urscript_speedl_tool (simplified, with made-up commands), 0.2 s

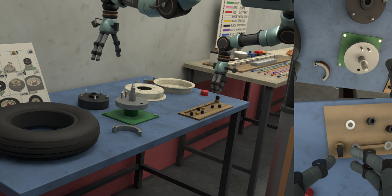R 396 455 1879, -4 100 -6, -62 -7 -78, 21, tips 0 -20 145, 12 19 147, -12 19 147. L -134 271 1555, 0 100 0, 53 0 85, 126, tips 0 75 145, 12 -74 147, -12 -74 147. Base. Camera 528, 2 27 96, 100 -9 0

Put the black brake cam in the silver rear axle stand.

right: speedl(in_tool([-0.001, 0.004, 0.003, 0.00, 0.00, 0.00]), a=5)
right: rq_move(211)
right: set_thumb([0.000, 0.000, 0.000])
right: set_index([0.000, 0.000, 0.000])
right: set_middle([0.000, 0.000, 0.000])
left: speedl(in_tool([0.000, 0.000, 0.000, 0.00, 0.00, 0.00]), a=5)
left: rq_move(0)
left: set_thumb([0.000, 0.000, 0.000])
left: set_index([0.000, 0.000, 0.000])
left: set_middle([0.000, 0.000, 0.000])
set_base([0.000, 0.000, 0.00])
